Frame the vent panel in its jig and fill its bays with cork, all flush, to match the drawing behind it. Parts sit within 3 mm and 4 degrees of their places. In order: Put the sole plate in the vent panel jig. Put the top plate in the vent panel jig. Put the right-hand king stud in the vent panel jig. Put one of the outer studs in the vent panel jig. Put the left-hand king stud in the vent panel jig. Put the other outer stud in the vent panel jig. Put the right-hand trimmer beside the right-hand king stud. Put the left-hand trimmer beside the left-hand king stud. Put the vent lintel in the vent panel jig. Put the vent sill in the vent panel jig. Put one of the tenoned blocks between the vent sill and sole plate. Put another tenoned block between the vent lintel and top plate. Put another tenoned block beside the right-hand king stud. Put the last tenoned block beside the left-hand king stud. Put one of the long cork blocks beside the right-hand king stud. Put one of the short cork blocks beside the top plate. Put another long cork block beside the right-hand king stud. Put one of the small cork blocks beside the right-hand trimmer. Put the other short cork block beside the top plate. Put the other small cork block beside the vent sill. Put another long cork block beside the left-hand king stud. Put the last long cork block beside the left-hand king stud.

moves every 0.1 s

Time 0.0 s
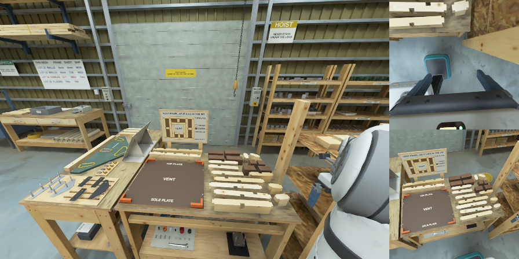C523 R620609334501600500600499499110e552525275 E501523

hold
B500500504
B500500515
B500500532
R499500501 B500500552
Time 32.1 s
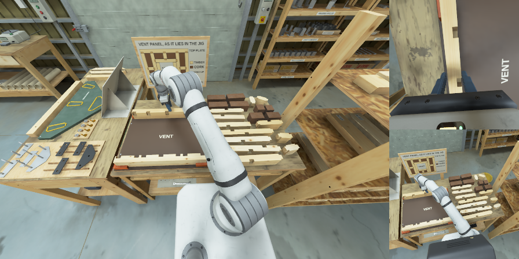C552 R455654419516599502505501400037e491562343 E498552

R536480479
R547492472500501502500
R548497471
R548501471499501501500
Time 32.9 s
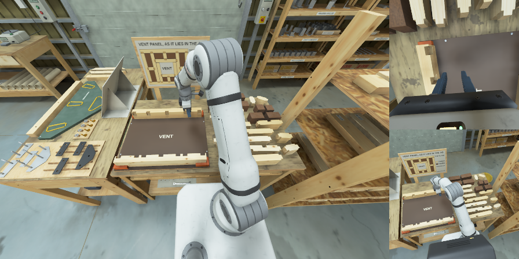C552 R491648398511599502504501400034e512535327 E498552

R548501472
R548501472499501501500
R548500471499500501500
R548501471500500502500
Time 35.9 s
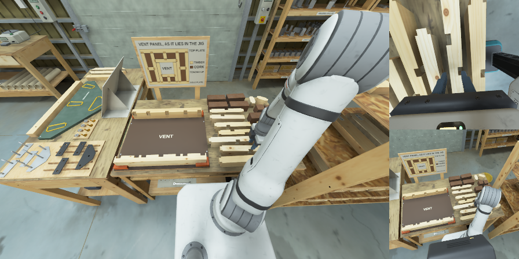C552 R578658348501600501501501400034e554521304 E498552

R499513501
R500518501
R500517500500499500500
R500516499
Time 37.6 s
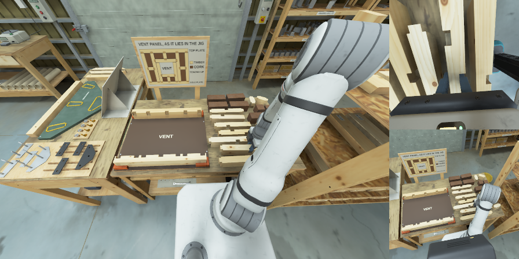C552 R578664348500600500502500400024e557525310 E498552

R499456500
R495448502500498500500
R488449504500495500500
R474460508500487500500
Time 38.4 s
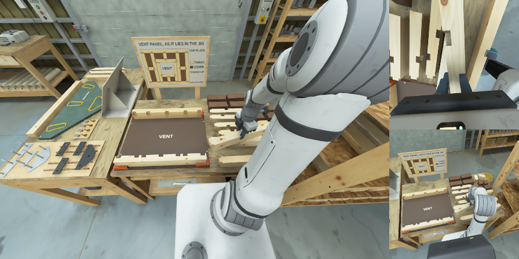C552 R558639354501600501535500406024e541515290 E498552

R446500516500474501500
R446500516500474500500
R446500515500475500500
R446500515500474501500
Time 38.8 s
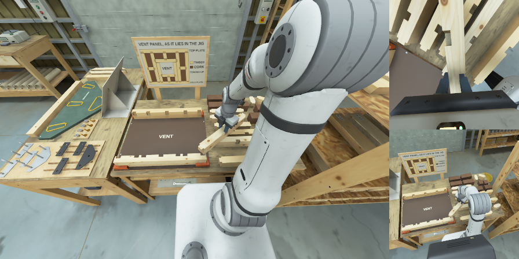C552 R533640360501600501569500428024e535516293 E498552

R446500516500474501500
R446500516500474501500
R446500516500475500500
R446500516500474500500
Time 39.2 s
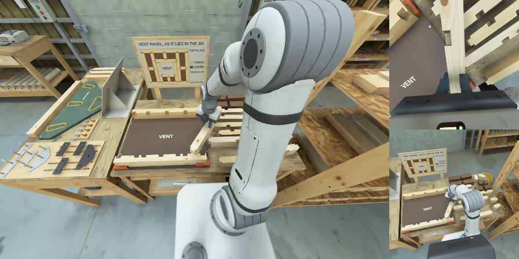C552 R511640367501600501590500457024e528518299 E498552

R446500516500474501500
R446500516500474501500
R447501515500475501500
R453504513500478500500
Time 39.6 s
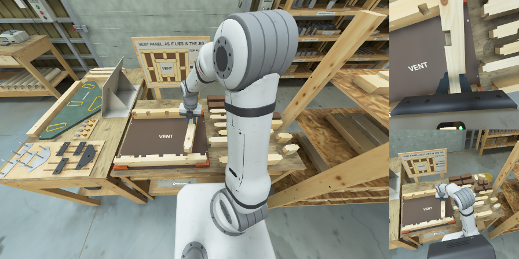C552 R490640372500600500600500491024e520521306 E498552

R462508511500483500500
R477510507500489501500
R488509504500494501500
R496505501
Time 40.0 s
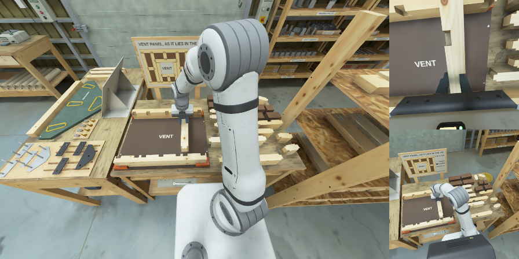C552 R481644375499600500600501505024e513525311 E498552

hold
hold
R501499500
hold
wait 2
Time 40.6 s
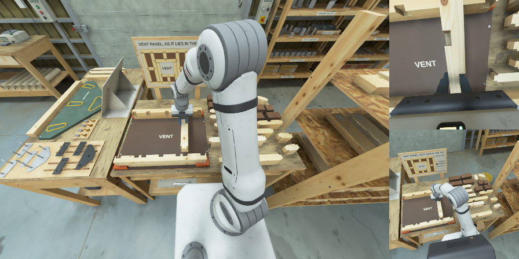C552 R481644375499600500600501505024e513525312 E498552

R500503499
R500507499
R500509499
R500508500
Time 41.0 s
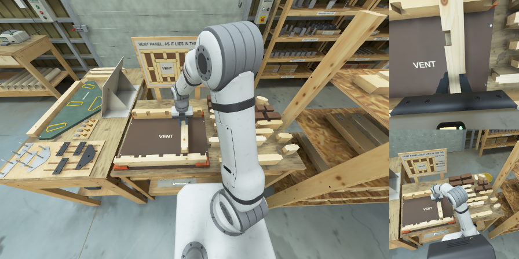C552 R481647375499600500600501505024e513526313 E498552

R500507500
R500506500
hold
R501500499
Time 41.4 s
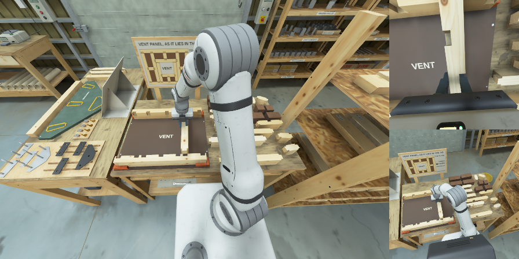C552 R481649375499600500600501505024e512527315 E498552

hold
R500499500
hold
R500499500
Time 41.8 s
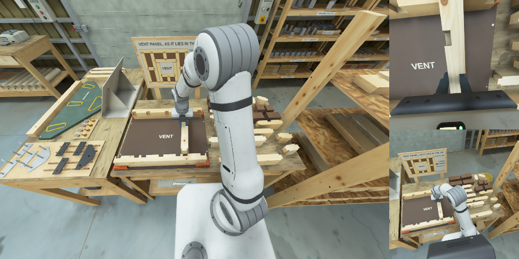C552 R481650375499600500600501505024e512527315 E498552

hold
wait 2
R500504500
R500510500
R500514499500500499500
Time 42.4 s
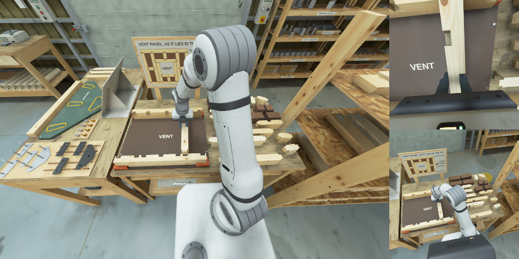C552 R481652375499600500600501505024e511528316 E498552

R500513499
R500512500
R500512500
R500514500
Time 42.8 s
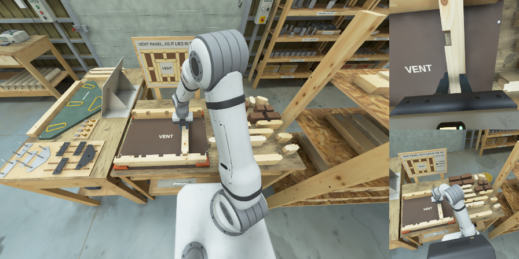C552 R481658375500600500600500505024e509530319 E498552

R500513500
R501511499
R501509500500500500510
R500505499500500500509
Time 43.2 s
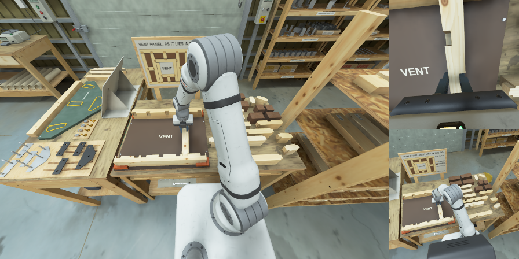C552 R481663375500600500600500505030e508533322 E498552

hold
hold
hold
hold
R500493500
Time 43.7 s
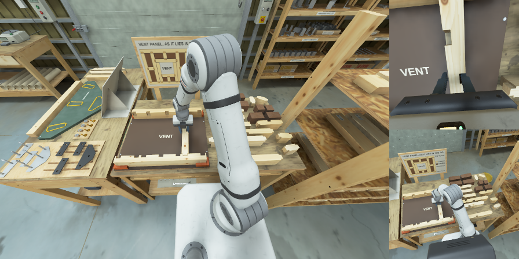C552 R481663375500600500600500505033e508533322 E498552

R501484500500500500517
R502469500500499500500
R505460498500497500500
R521467489500489501500
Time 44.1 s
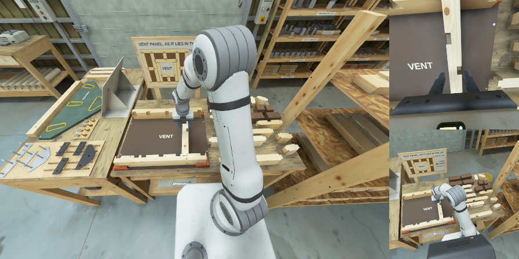C552 R483650374500600501600500509049e511528316 E498552

R538482480499481501500
R549494475499475501500
R550499475499474501500
R550502474499474500500
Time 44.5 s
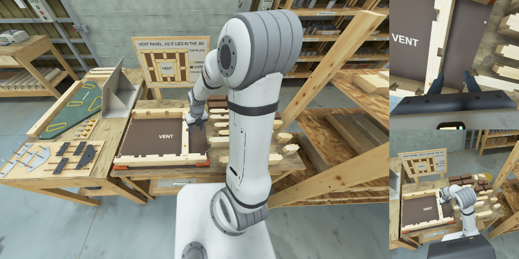C552 R502648365498600499591502541050e521521307 E498552

R550502474499474500500
R550502474499474501500
R550501474499474501500
R550501474499474501500
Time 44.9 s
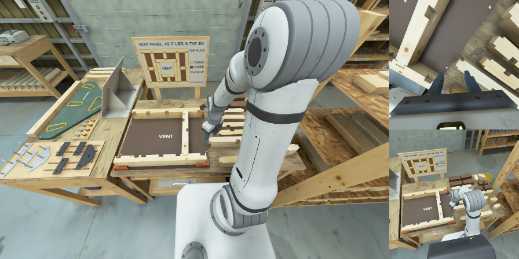C552 R522649354497600498570504571050e530518300 E498552

R550502474499474501500
R550502474499474501500
R551502474499474501500
R551502474499474501500
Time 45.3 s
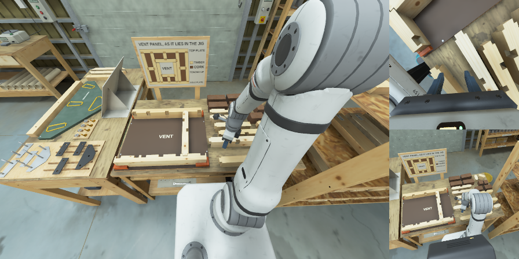C552 R543650344496600495540506591050e537516294 E498552

R550502475499474501500
R550503475500474501500
R548505475500475501500
R542511479500478501500
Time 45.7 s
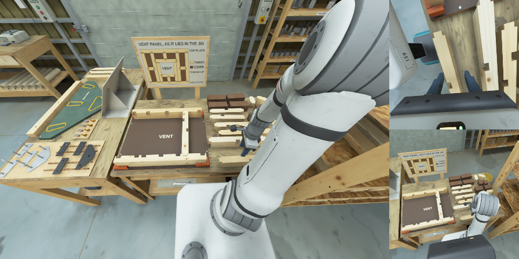C552 R562651334496600494506506600050e544515291 E498552

R532515485499483501500
R519516491499490500500
R509513496
R503508498500499499500
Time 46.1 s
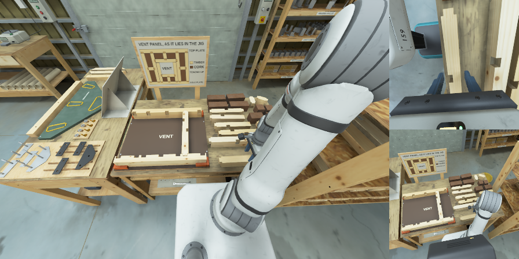C552 R569657331496600493493507600050e550517295 E498552

R501503500
hold
hold
R499507500
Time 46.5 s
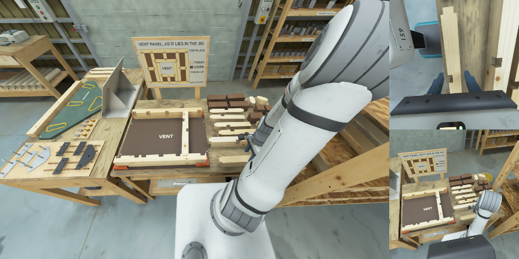C552 R570657331496600493493507600050e550518296 E498552

R499515499
R499519499
R500519499
R499518499
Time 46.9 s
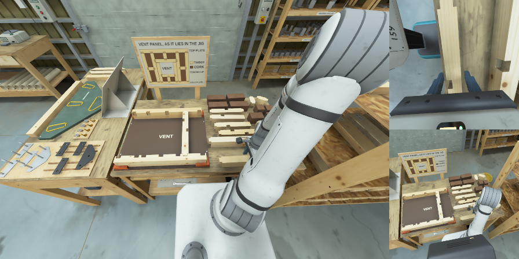C552 R569664331496600493493507600050e554521302 E498552

R499516499
R500509499
R500503499
hold
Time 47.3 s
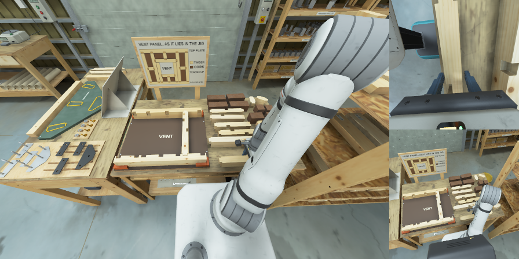C552 R569668330496600493493507600050e556523307 E498552

R500500500500500500476
hold
hold
hold
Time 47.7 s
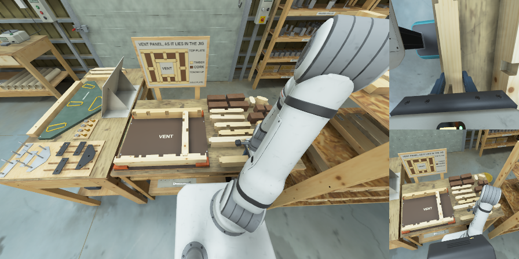C552 R569668330496600493493507600038e556523307 E498552

hold
hold
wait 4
R500493500
R500484500
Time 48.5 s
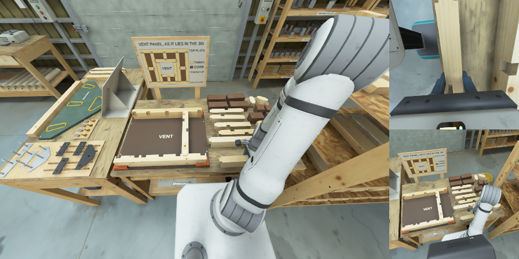C552 R569668330496600493493507600037e556522306 E498552

R500468500
R499454501
R496447504500503499500
R490448509500508499500
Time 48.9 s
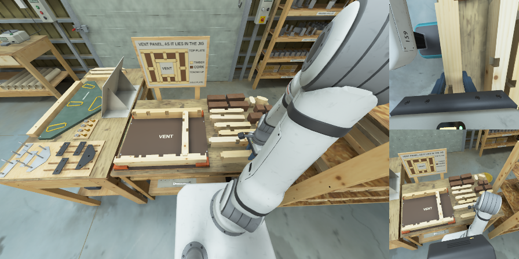C552 R568652331496600493495507600037e547516290 E498552

R478461520501516498500
R466475530501525498500
R458489536501530498500
R457496538502531498500
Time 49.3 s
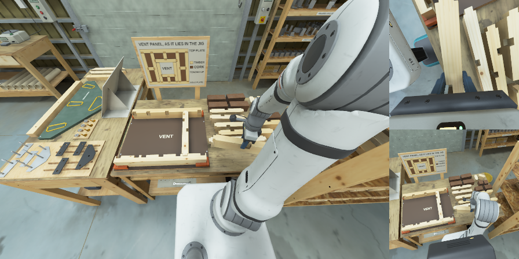C552 R558640339497600495521506598037e540514283 E498552

R456500538502532498500
R456500538502532499500
R456500538502532499500
R456500538502532499500
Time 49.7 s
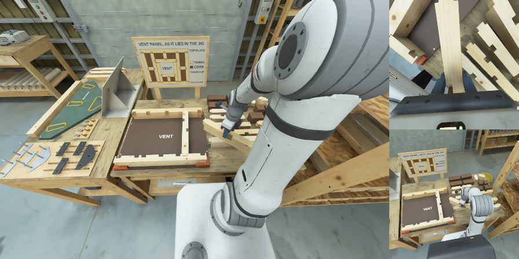C552 R541640354498600498561502579037e536515291 E498552

R455500538502532499500
R456500538503532500500
R456500538503532500500
R457501537503531500500
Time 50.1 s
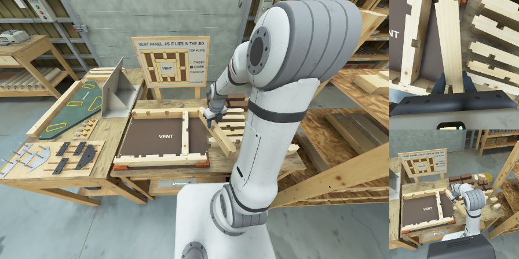C552 R521640371499600503592500539037e530518302 E498552

R462504533502527501500
R469508527502522501500
R480510517501515501500
R489510509501508500500
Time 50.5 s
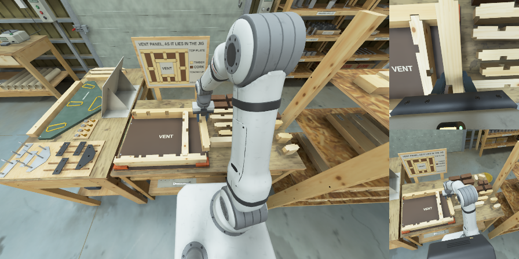C552 R508643381500600505600500507037e524523311 E498552

hold
hold
hold
R500499500
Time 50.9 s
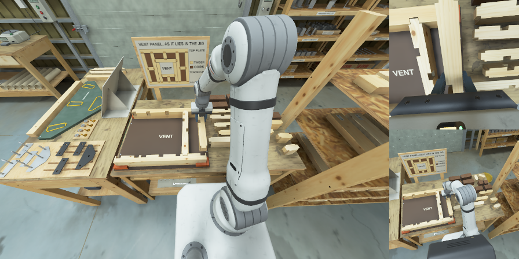C552 R507644382500600506600500505037e524524312 E498552

hold
hold
hold
R500503499
R500508499499501500500
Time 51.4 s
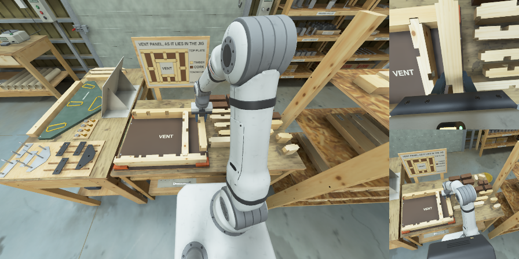C552 R507645382500600506600500505037e524524313 E498552

R500510499
R500508499
R500507499
R500506499
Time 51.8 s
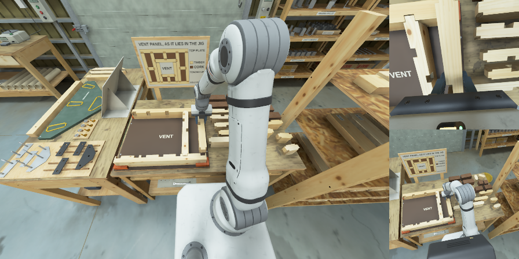C552 R507649382500600505600500504037e523525315 E498552

hold
hold
hold
hold
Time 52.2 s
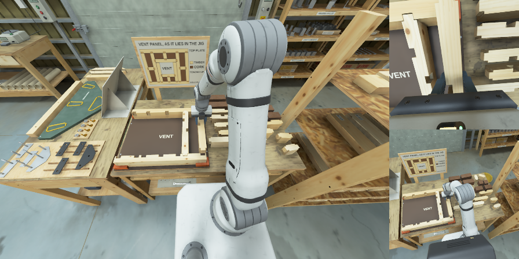C552 R507650382500600505600500504037e523526316 E498552

hold
R501505500
R501510500
R500514500
R500513500500499501500
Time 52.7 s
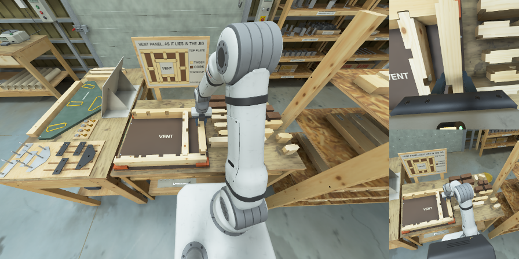C552 R507654382500600505600500504037e522527318 E498552

R500513499
R500513500
R500513500
R500513500
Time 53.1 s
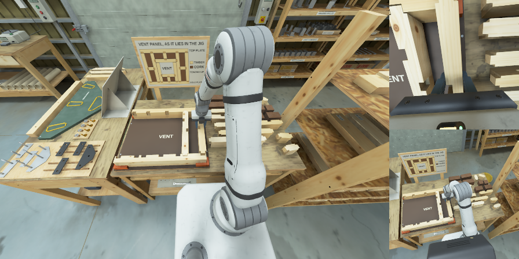C552 R507660382499600505600501505037e522529322 E498552

R500511499
R500509500500500500511
R500505500
hold
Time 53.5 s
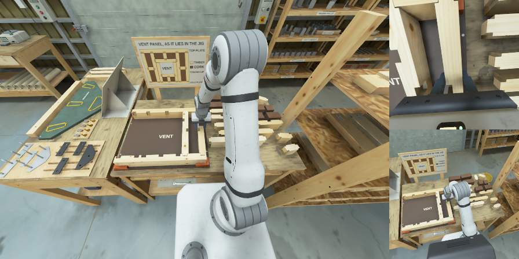C552 R507664382499600505600501505044e521531325 E498552

hold
hold
hold
R500492500
R501482500
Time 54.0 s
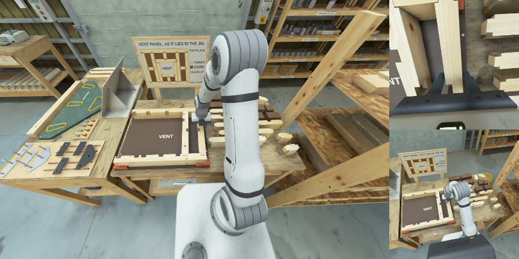C552 R507663382499600505600501505048e521531324 E498552

R501466500500500500497
R504456499500497499500
R522463498500485499500
R543480496499471499500
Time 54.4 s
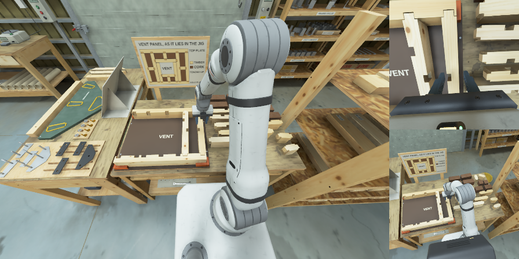C552 R510648382500600506599500513045e525525315 E498552

R556495495498463498500
R558501494499461498500
R557504493499460498500
R558504494499460498500
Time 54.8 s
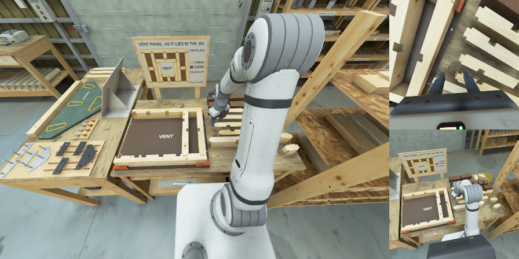C552 R530647380499600504583498556045e534523313 E498552

R558505495499460498500
R558505494499460499500
R558506494499460499500
R557508495499461498500
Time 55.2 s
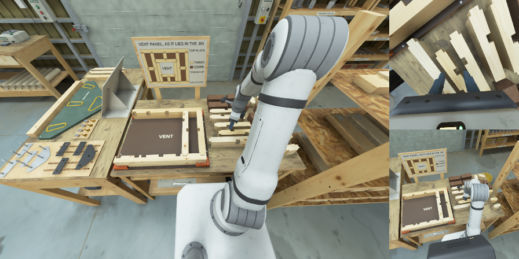C552 R556649378499600502534498594045e544524314 E498552

R550513496499466498500
R540517496499473499500
R524518497499483499500
R511515499500492499500
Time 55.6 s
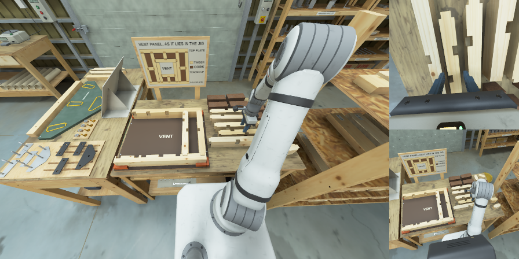C552 R572655377500600500496499600045e552528318 E498552

R502508500
hold
R500500500
hold
hold
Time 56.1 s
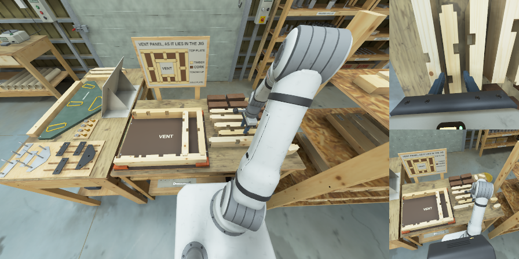C552 R573658377500600501494499600045e553528319 E498552

R500507500
R500515500
R500520500
R500520500
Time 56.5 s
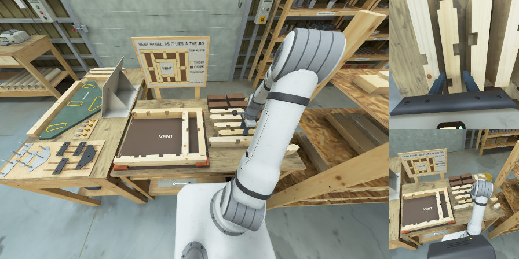C552 R573662377500600501494499600045e554531322 E498552

R500519499
R500517499
R500510500
hold
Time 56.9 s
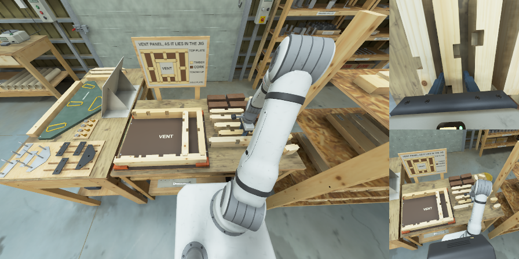C552 R573669377500600501494499600045e556534327 E498552

R500500500
R500500500500500500481
hold
hold
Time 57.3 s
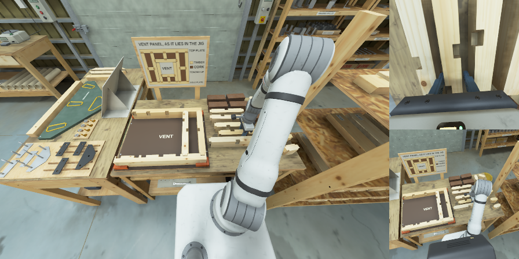C552 R573669377500600501494499600040e556534327 E498552

hold
hold
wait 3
R500492500
R500482500
